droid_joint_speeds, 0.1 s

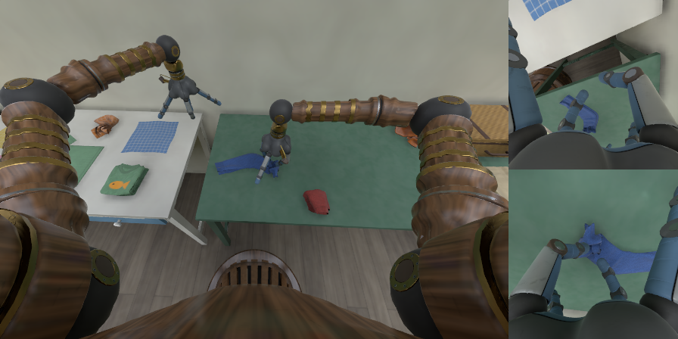R joints 37 86 -103 113 81 -80 20, 594 -89 891, 0 0 -100, 54 84 0, 28, tips 0 -24 179, 145 0 158, 0 24 179, -142 0 161. L joints 41 92 -95 72 93 -86 -128, 827 323 988, 0 0 -100, 94 35 0, 36, tips 0 28 179, 146 0 157, 0 -28 179, -146 0 157. Torso joints 315. Base. Head 0 56. Camera 109 1 1547, 55 0 -83, 1 -100 0

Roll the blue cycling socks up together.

[0.31, -0.14, -0.08, 0.24, -0.33, 0.28, -0.02, 0.84, 0.000, -0.029, 0.000, 0.000, 0.000, 0.000, 0.000, 0.026, -0.002, 0.000, 0.000, 0.000, 0.00, 0.01, 0.00, 0.02, 0.00, 0.00, 0.02, 0.81, 0.000, 0.000, 0.000, 0.000, 0.000, 0.000, 0.000, 0.000, 0.000, 0.000, 0.000, 0.000, -0.001, 0.000, 0.000, 0.00, 0.00, 0.00]
